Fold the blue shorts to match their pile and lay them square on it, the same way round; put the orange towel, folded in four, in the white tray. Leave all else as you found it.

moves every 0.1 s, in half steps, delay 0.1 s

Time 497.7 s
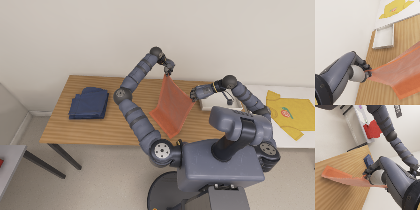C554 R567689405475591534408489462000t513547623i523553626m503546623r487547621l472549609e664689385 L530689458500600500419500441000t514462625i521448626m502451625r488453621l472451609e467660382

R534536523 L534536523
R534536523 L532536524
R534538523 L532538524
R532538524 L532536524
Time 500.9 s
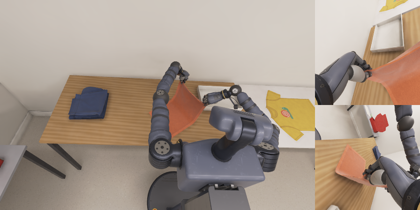C554 R602730430475591534408489462000t513547623i523553626m503546623r487547621l472549609e680706366 L565730483500600500419500441000t514462625i521448626m502451625r488453621l472451609e515678397

hold
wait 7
R490500494e502496500 L489500496502500500500
R479502488502502498500e502496502 L479502490502500498500
R472504486503502497500 L470504484502500498500
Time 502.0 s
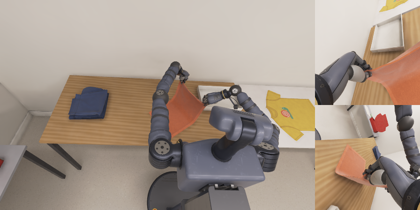C554 R601730430475591534408489462000t513547623i523553626m503546623r487547621l472549609e680706366 L564730482500600501419500441000t514462625i521448626m502451625r488453621l472451609e513678397

R472504484503500497500 L470506484503502497500
R474504483503500497500 L472506486503502495500
R476506483503500495500 L474506485501500496500
R474508483 L474504485502500498500
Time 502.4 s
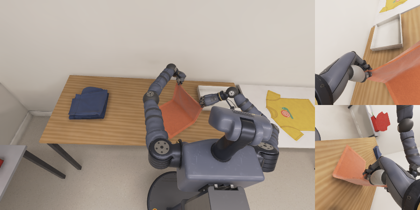C554 R595731427478591536408492463000t513547623i523553626m503546623r487547621l472549609e680706366 L558731479503600502419503442000t514462625i521448626m502451625r488453621l472451609e500681396

R472508484503500497500 L472506484503500497500e453502490
R471508482503500497500 L468508485503500495500e452504486
R469508480503500495500 L467508483503500495500e454508486
R469510480503500493500 L467510481503500495500e451510480
